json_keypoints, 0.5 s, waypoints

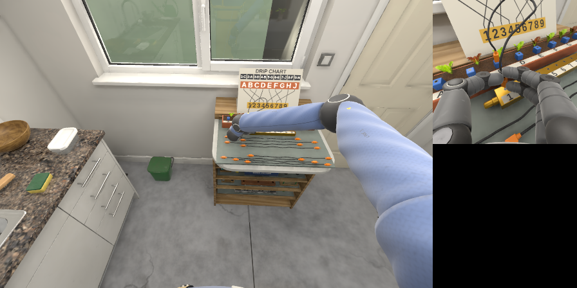R 1062 -190 925, 81 -41 -41, -49 -87 -10, 0, tips 0 -14 160, 15 4 160, -15 13 161. Base. Camera 139 -3 1713, 68 2 -73, 2 -100 0
{"arm": {"points": [964.4, -139.9, 973.9, 1066.9, -181.0, 926.0, 1057.1, -198.3, 924.0], "thumb": [0.0, -14.1, 159.9], "index": [15.2, 3.6, 159.9], "middle": [-15.2, 12.9, 160.9]}, "base": [0.0, 0.0, 0.000]}

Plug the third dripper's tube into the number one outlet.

{"arm": {"points": [964.2, -140.2, 964.0, 1066.7, -182.2, 916.8, 1056.8, -199.4, 914.7], "thumb": [0.0, -8.7, 156.6], "index": [15.2, 0.5, 158.5], "middle": [-15.2, 7.3, 158.6]}}
